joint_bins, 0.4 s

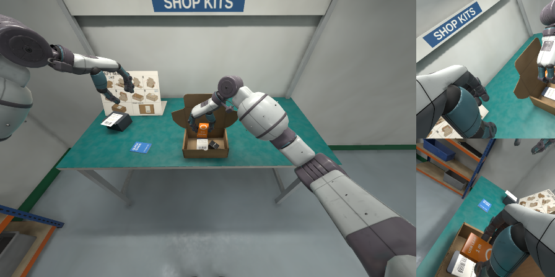R joints 71 24 -45 96 73 -83 -33, 693 30 969, 1 1 -100, 9 100 1, 44, tips 21 21 153, 30 86 154, 6 86 154. L joints 62 62 -18 118 70 -76 13, 677 332 1174, 16 -6 -98, -89 42 -18, 48, tips 21 -24 153, 30 -92 155, 6 -92 155. Torso joints 492. Base. Head 0 48. Camera 187 0 1456, 67 0 -74, 0 -100 0

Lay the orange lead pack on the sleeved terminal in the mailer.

118 123 120 108 128 138 96 64 128 128 128 128 128 128 128 128 128 128 128 128 128 128 128 128 103 128 128 128 128 128 128 128 128 128 128 128 128 128 128 128
